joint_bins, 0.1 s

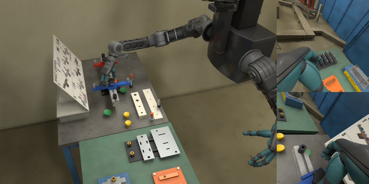R joints 42 44 -31 82 65 -67 -18, 639 -324 179, -1 0 -100, 84 54 -1, 72, tips 13 1 124, 24 88 125, 6 88 126, -10 41 66. L joints -21 37 74 135 66 -96 76, 327 542 403, 63 -46 -62, -40 -89 24, 96, tips 15 12 123, 21 -106 124, 4 -106 125, -13 -107 122. Torso joints 408. Base. Camera 908 959 1202, -26 -71 -65, -93 36 -3

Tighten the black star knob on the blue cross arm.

132 123 126 123 125 128 128 154 129 130 128 128 128 128 128 128 128 128 128 128 128 128 128 128 128 128 128 255 128 128 128 128 128 128 128 128 128 128 128 128 128 128 128 128
